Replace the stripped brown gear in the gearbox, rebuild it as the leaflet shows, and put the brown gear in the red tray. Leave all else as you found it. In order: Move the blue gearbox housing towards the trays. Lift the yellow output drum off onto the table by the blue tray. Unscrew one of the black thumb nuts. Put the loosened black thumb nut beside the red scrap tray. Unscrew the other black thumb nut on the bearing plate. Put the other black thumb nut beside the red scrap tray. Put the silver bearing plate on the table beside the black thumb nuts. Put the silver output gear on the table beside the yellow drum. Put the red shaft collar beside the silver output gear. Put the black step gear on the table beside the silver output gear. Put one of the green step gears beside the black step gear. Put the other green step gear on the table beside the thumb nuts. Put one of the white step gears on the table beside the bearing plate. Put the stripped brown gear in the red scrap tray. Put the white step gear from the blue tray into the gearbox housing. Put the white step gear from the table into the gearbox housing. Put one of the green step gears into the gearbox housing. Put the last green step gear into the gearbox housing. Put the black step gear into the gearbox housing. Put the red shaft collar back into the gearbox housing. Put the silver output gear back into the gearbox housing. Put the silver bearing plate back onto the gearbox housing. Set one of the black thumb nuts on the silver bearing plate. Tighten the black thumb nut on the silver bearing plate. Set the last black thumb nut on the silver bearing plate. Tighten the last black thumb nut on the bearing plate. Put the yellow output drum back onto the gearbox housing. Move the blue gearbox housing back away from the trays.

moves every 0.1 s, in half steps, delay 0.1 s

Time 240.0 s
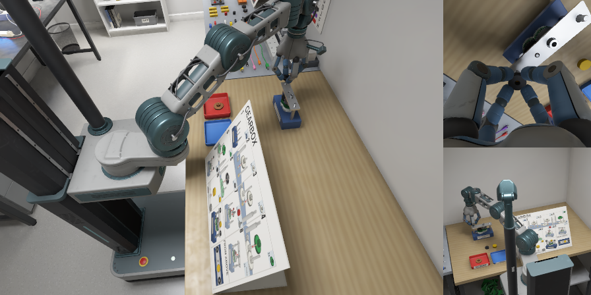C553 R554640438500600500400500490023t500480657i521500657m500522657r479500657e498583393

R500512500e505512495
R500514500e509520493
R500510498
hold
hold
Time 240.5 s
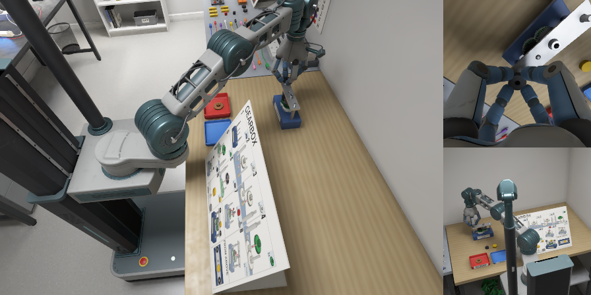C553 R554642438500600500400500490023t500480657i521500657m500522657r479500657e499586392

hold
R500506500
R500510500500508500500
R500508500500546500500
R500502500500586500500e494506503
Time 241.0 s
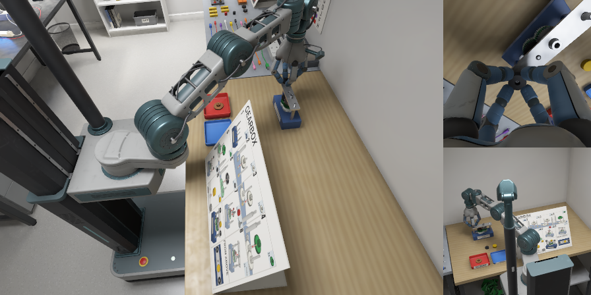C553 R554643438500600500400500492023t500479657i521500657m500522657r479500657e499587392

R500502500500606500500
R500502500500612500500e487466510
R500502500500612500500
R500502500500612500500
R500500500500612500500
